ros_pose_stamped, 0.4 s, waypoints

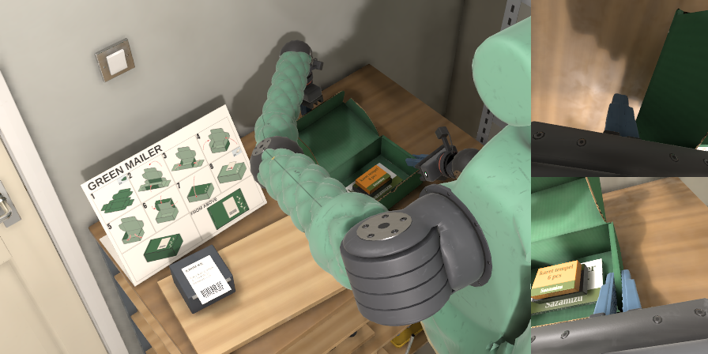R 650 -285 64, 81 16 -56, 19 -98 0, 9. L 909 -112 98, -20 -4 -98, -96 -19 20, 0. Base. Camera -336 614 1515, 60 -28 -75, -49 -87 -7
right_pose: {position: {x: 0.6499, y: -0.2854, z: 0.0642}, orientation: {x: -0.879, y: -0.086, z: -0.467, w: 0.046}}
right_gripper: {position: 0.0090}
left_pose: {position: {x: 0.9086, y: -0.1122, z: 0.0981}, orientation: {x: 0.769, y: -0.631, z: -0.065, w: 0.076}}
left_gripper: {position: 0.0000}
base: {forward: 0.0000, left: 0.0000, turn_left: 0.000}

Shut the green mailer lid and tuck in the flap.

right_pose: {position: {x: 0.6493, y: -0.2857, z: 0.0638}, orientation: {x: -0.879, y: -0.086, z: -0.467, w: 0.045}}
right_gripper: {position: 0.0067}
left_pose: {position: {x: 0.9044, y: -0.1135, z: 0.0968}, orientation: {x: 0.770, y: -0.630, z: -0.064, w: 0.075}}
base: {forward: -0.0001, left: 0.0000, turn_left: 0.000}
